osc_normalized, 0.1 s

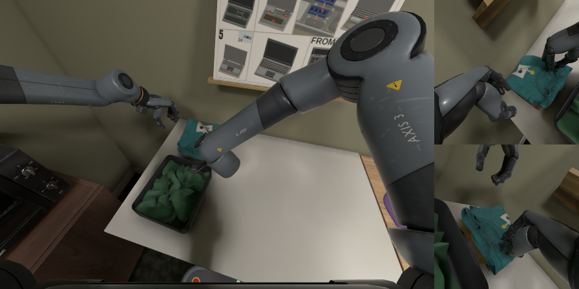R 560 34 75, 40 9 -91, 89 21 41, 0, tips 16 36 125, 24 50 125, 6 51 127, -13 47 121. L 617 193 168, 1 -1 -100, -76 65 -2, 38, tips 17 -19 123, 26 -74 125, 6 -74 125, -15 -74 121. Base. Head 0 49. Camera 129 0 588, 66 0 -75, 0 -100 0

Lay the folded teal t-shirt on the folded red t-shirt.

[0.000, 0.001, 0.005, 0.000, 0.014, 0.000, 1.00, -0.008, -0.058, 0.035, 0.006, 0.043, 0.024, 0.000, 0.043, 0.016, 0.003, 0.027, 0.006, 0.000, 0.000, 0.000, 0.000, 0.000, 0.000, 0.20, 0.000, 0.000, 0.000, 0.000, 0.000, 0.000, 0.000, 0.000, 0.000, 0.000, 0.000, 0.000, 0.000, 0.000, 0.000, 0.000, 0.000]
